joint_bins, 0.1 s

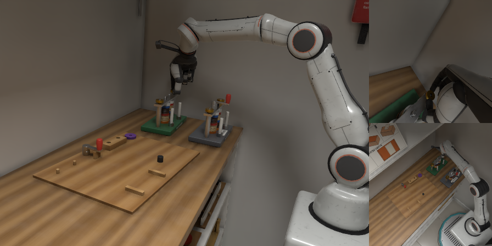R joints 12 26 72 -48 67 37, 741 -225 977, 1 1 -100, 55 -83 0, 11, tips 24 42 154, 25 87 156, 9 62 92, -14 58 82, -31 58 74. Torso joints 363. Base. Camera 168 930 1276, 39 -87 -31, -90 -43 9

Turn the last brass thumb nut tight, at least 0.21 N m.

127 131 124 124 136 132 0 127 125 129 128 131 129 128 128 129 128 128 129 128 128 129 128 128 128 128
